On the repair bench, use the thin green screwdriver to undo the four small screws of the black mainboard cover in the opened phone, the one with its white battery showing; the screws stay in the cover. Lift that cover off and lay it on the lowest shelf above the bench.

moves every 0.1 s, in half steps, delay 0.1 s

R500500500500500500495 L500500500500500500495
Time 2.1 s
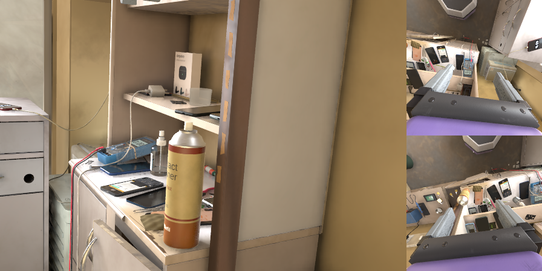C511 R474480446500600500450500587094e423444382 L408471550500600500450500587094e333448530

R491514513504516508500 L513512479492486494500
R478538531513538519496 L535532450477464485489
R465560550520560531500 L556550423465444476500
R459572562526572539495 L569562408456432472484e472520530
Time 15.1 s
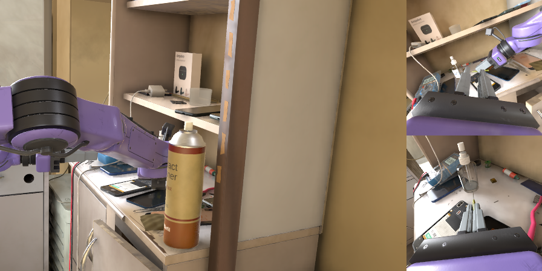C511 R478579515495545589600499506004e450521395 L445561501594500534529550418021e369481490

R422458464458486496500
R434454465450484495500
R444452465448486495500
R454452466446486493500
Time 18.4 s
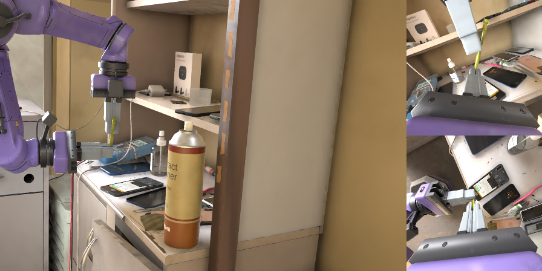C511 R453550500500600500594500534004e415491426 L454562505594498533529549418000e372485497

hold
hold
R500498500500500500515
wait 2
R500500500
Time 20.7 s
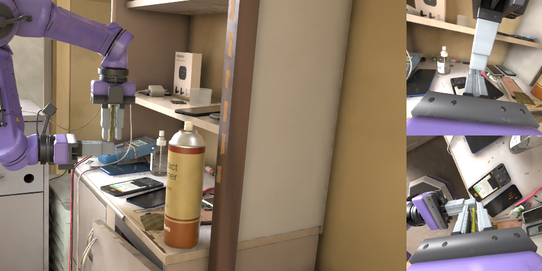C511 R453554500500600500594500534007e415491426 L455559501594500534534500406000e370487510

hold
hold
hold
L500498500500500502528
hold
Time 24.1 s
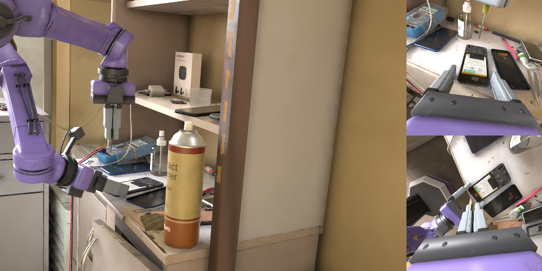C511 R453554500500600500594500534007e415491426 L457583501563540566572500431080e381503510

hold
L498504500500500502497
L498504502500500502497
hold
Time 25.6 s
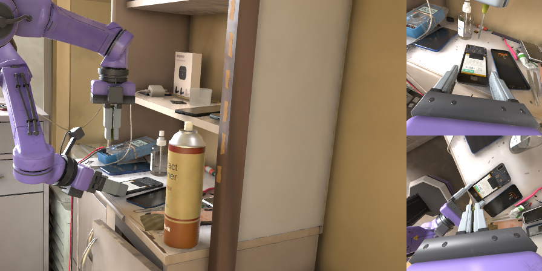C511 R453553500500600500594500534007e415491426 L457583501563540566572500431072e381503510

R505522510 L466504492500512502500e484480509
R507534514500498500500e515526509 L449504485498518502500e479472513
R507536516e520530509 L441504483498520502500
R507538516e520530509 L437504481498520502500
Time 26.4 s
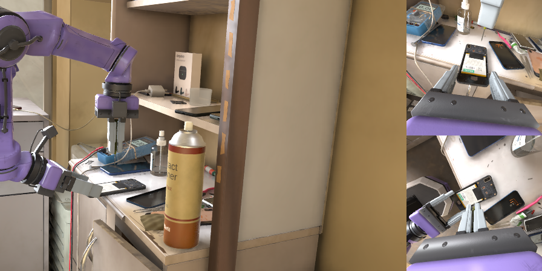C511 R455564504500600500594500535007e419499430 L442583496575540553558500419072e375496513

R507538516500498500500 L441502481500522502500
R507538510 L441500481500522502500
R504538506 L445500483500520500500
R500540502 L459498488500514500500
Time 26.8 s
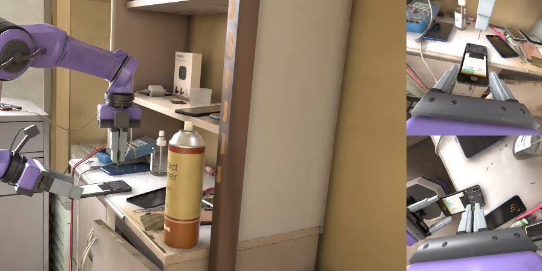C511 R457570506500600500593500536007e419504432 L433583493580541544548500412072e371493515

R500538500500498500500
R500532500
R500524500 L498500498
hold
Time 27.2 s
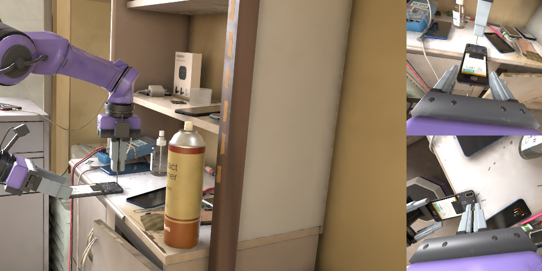C511 R457575506500600500593500537007e420506432 L430583492581541541545500411072e370492516

L500500498500500500497
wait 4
R500498500 L500498500
R498496500
L500496500
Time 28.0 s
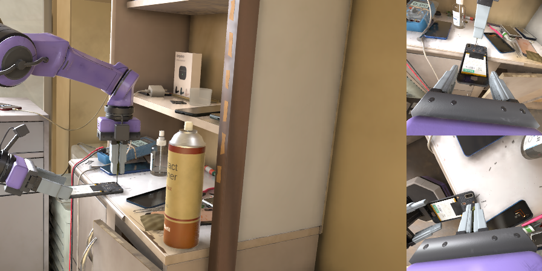C511 R456576506500600500593500537007e420506432 L430583492581541541545500411072e370492516

R496498500
hold
hold
hold
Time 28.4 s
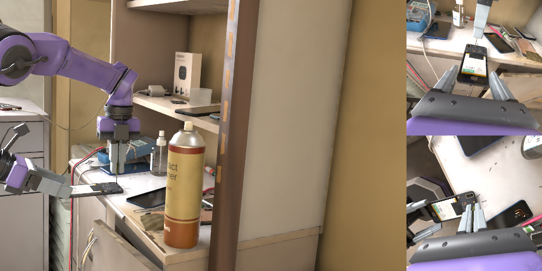C511 R456575506500600500593500537007e419505432 L430583492581541541545500411072e370492516

R498502502
R498504502
R498512502
R500516500
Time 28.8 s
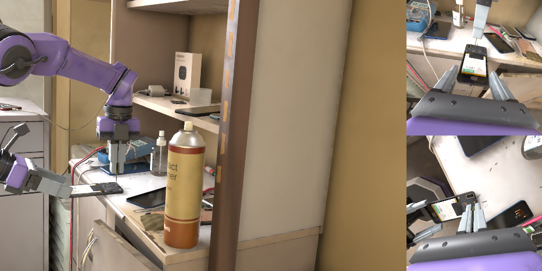C511 R456576507500600500593500537007e419506433 L430583492581541541545500411072e370492516

R500516500
hold
R500516500500500500500
hold
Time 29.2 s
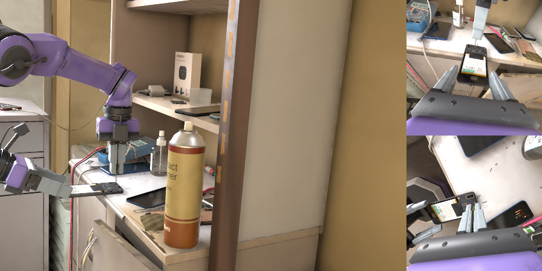C511 R456576507500600500593500537007e419506433 L430583492581541541545500411072e370492516

hold
hold
R500504500
R500496500
hold
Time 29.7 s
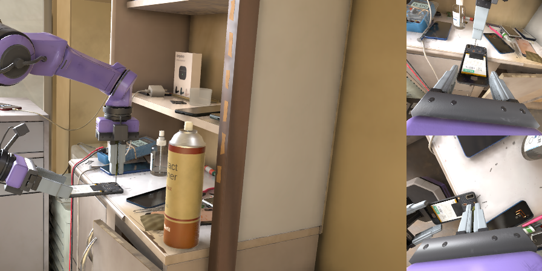C511 R456576507500600500593500537007e419505433 L430583492581541541545500411072e370492516

hold
hold
hold
hold
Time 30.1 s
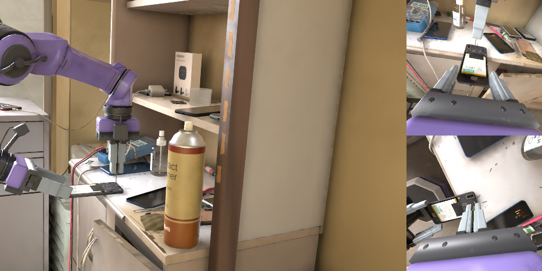C511 R456575507500600500593500537007e419505433 L430583492581541541545500411072e370492516

hold
R502502498
R502504498
R502512498
R500516500
R500514500
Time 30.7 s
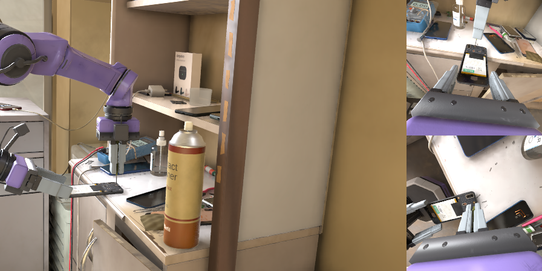C511 R456576507500600500593500537007e419505432 L430583492581541541545500411072e370492516

hold
hold
hold
R500514500498450500500
R502516500498400500500
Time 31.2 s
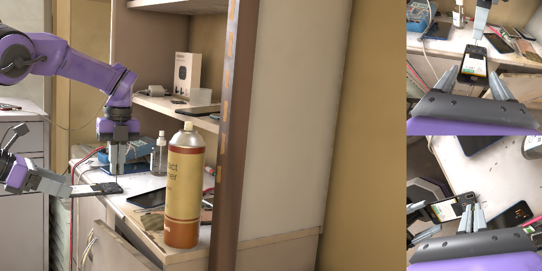C511 R456576507500600500593500537007e420506432 L430583492581541541545500411072e370492516

R502516502498358500500e523518489
R502516502498340500500
R500516502500334500500
R500516502500332500500
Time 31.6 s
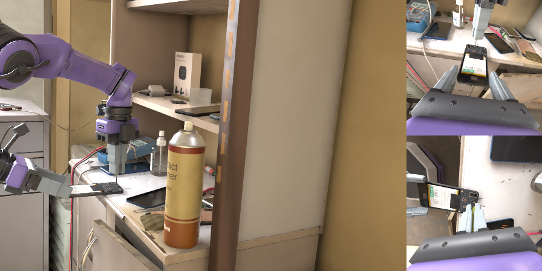C511 R456576507501600500547500588007e423507431 L430583492581541541545500411072e370492516

R500516502498330500500
R500516502498330500500
R500516502498330500500e526526491
R500516500498330500500e527526487
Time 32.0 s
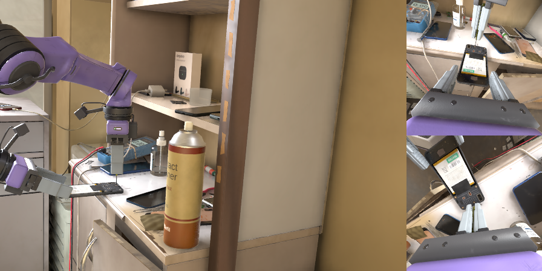C511 R456576507501600501461500592007e426509429 L430583492581541541545500411072e370492516

R500516500498330500500
R500516500498330500500
R498516500498330500500
R498516500498330500500
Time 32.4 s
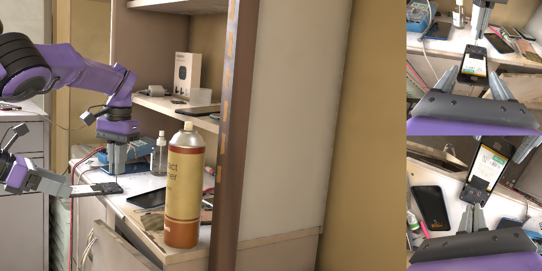C511 R456576507501600501404500528007e429512428 L430583492582541541545500411072e370492516

R500516500498328500500e518530493
R500516498498328500500e520532491
R500516498498330500500e518530493
R500516498498330500500e516530493
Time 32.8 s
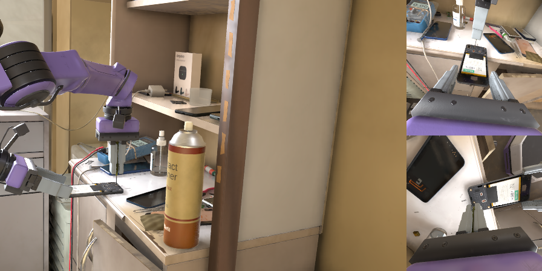C511 R456576507500600501419501442007e431515426 L430582492581541541545500411072e370492516

R500516498498330500500e514532495
R500514498498330500500e514532495
R502512498498330500500
R502510498498330500500
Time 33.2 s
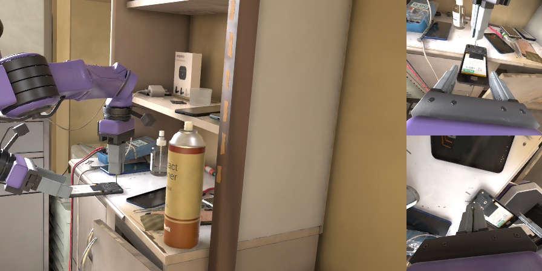C511 R456576507500600501494501400007e433519426 L430583492582541541545500411072e370492516

R502508498498330500500
R502506498500338500500e510524497
R502500498500380500500
R502494500500436500500
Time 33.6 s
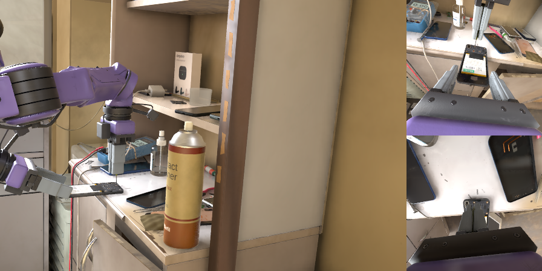C511 R456576507500600500573500432007e434522425 L430583492581541541545500411072e370492516

R500492500500518500500
R500492500500586500500
R498494500500634500500e494480504
R498498500500656500500
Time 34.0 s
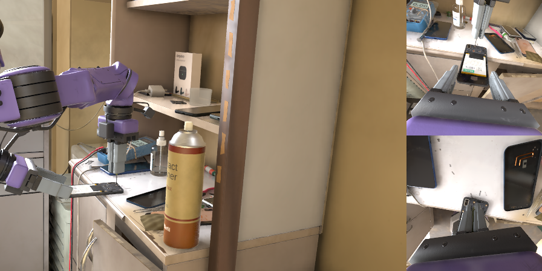C511 R456575507500600500568500426007e434520425 L430583492581541541545500411072e370492516

R500500502500664500500
R500500502500666500500e490482503
R500500502500668500500
R500500502502668500500
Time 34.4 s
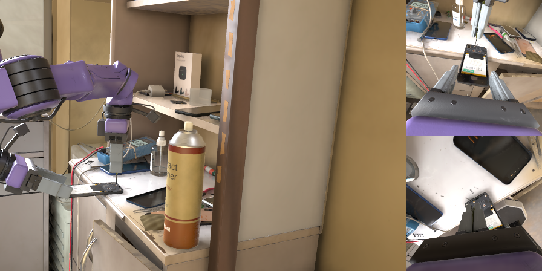C511 R456575507500600500488500401007e432517426 L430583492581541541545500411072e370492516

R502500500500668500500
R502498500502668500500
R502498500500670502500e486482505
R502498500500670502500
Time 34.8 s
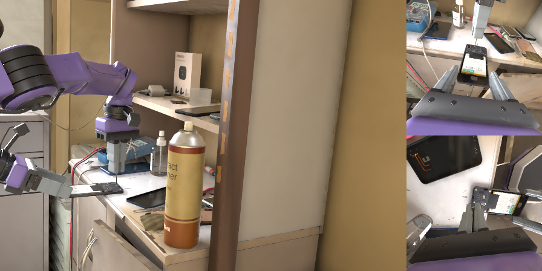C511 R456575507500600500415500447007e430513427 L430583492581541541545500411072e370492516

R502500500500670500500
R502500500500668500500
R500500500500668500500
R500500498500668500500e484484507
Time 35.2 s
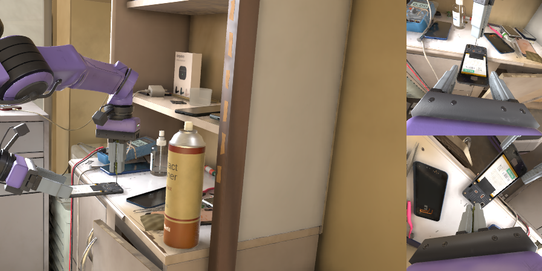C511 R456575507500600500406500534007e427511429 L430583492581541541545500411072e370492516

R502498498502670500500
R502500498500668500500
R502498498502668500500
R500500498500668500500
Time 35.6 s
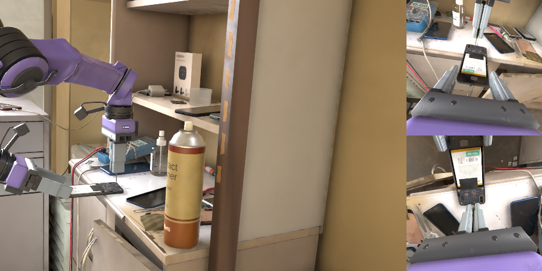C511 R456575507500600500468500595007e425508430 L430583492581541541545500411072e370492516

R500500498500670500500e480488509
R500502498500662500500
R500502500500620500500
hold
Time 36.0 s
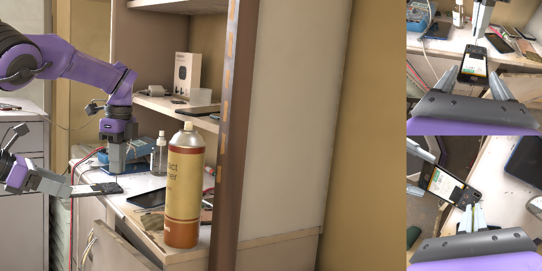C511 R456575507500600500553500585007e422506431 L430583492581541541545500411072e370492516

hold
hold
hold
hold
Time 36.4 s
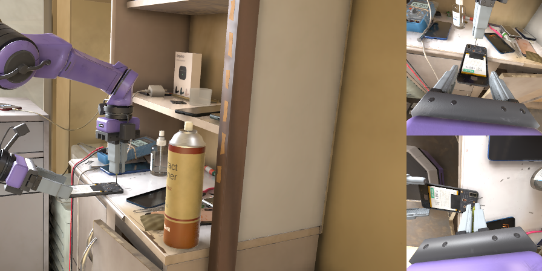C511 R456575507500600500569500573007e421506432 L430583492581541541545500411072e370492516

R500502498
R500504498
R500508500
R500510500
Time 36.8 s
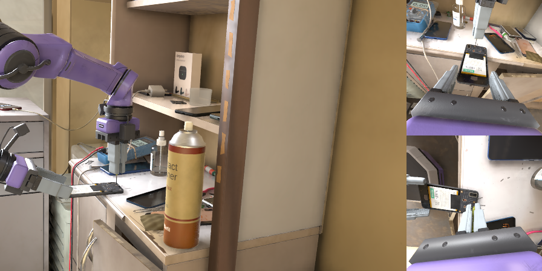C511 R456576507500600500569500573007e421506432 L430583492581541541545500411072e370492516

R500510500
hold
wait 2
R500510500500454500500
R500510500500406500500
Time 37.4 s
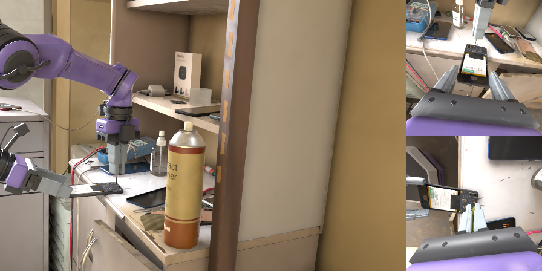C511 R456576507500600500568500573007e421507432 L430583492581541541545500411072e370492516

R500510500500366500500
R500510502498348500500e521518489
R500510502498342500500e523522489
R500510500498338500500
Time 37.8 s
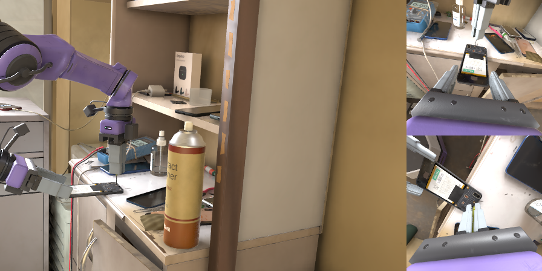C511 R456576507501600500509500600007e424508430 L430583492581541541545500411072e370492516

R500510500500338500500
R500510500500338500500
R500510500498338500500
R498510500498338500500
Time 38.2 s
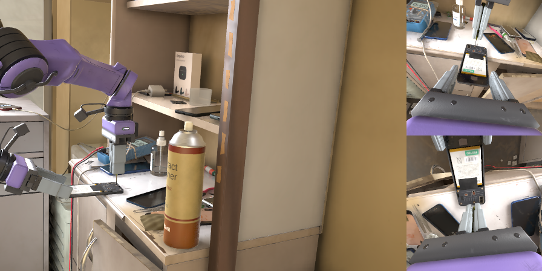C511 R456576507501600501431500573007e427510428 L430583492581541541545500411072e370492516

R498510500498338500500e520526493
R498510500498338500500e520528491
R500510498498338500500e522530491
R500510498498338500500
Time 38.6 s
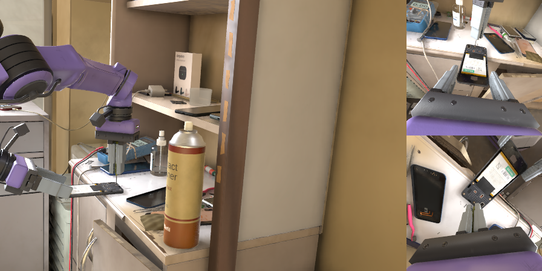C511 R456576507500600501400500496007e430513427 L430583492581541541545500411072e370492516

R500510498500338500500
R500510498500338500500
R500510498500338500500
R500510498498338500500e512530495
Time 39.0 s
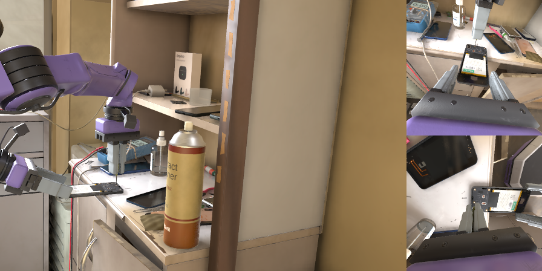C511 R456576507500600501437501422007e432516426 L430583492581541541545500411072e370492516

R500510498498338500500
R500510498498338500500
R502508498500338500500
R502508498500338500500
